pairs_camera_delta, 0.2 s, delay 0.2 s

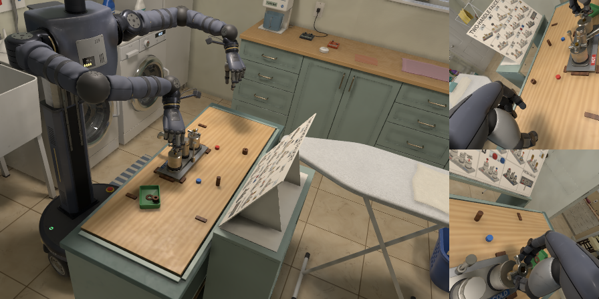R -180 -13 1335, -17 83 53, 35 56 -75, 25, tips 14 27 124, 24 65 125, 7 69 125, -10 43 56, -22 42 51. L 24 -291 1611, -13 80 58, -39 -58 72, 27, tips 15 -17 125, 15 -76 126, 6 -43 74, -10 -40 66, -22 -39 59. Base. Camera 1774, 12 -80 -58

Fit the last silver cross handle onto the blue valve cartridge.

R: position x=-2 y=+9 z=+6 grip=-15 thumb thumb_x=+0 thumb_y=+10 thumb_z=-2 index index_x=+1 index_y=-1 index_z=+0 middle middle_x=-1 middle_y=-6 middle_z=-2 ring ring_x=+0 ring_y=+0 ring_z=+0 little little_x=+0 little_y=+0 little_z=+1 | L: position x=+0 y=+0 z=+0 grip=-1 thumb thumb_x=+0 thumb_y=+0 thumb_z=+0 index index_x=+0 index_y=+0 index_z=+0 middle middle_x=+0 middle_y=+0 middle_z=-1 ring ring_x=+0 ring_y=+0 ring_z=+0 little little_x=+1 little_y=+0 little_z=+1 | base forward=+0 left=+0 turn_left=+0.0
